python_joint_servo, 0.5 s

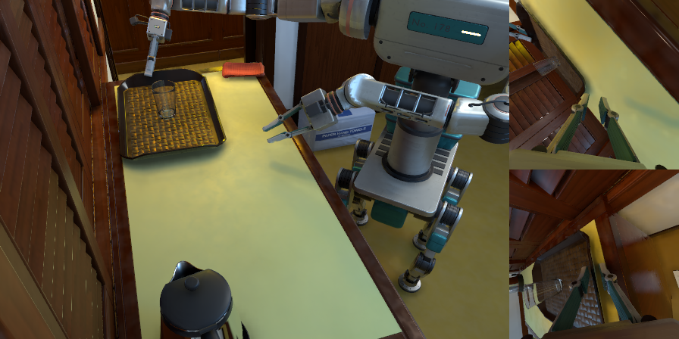R joints -17 75 47 47 -107 95 -29, 408 -897 39, 65 14 -74, -58 -54 -61, 24. L joints 85 -9 -90 80 -149 48 -103, 556 -334 73, 39 -75 -53, 43 66 -61, 24. Torso joints 240. Camera 1462 105 834, -65 -36 -67, -48 88 0
right.servo_j([-0.300, 1.304, 0.825, 0.820, -1.873, 1.660, -0.513])
right.gripper.move(0.024)
left.servo_j([1.475, -0.165, -1.566, 1.391, -2.599, 0.833, -1.792])
left.gripper.move(0.024)
torso.move(0.240)

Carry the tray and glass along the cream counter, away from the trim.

right.servo_j([-0.295, 1.303, 0.817, 0.822, -1.870, 1.654, -0.510])
right.gripper.move(0.000)
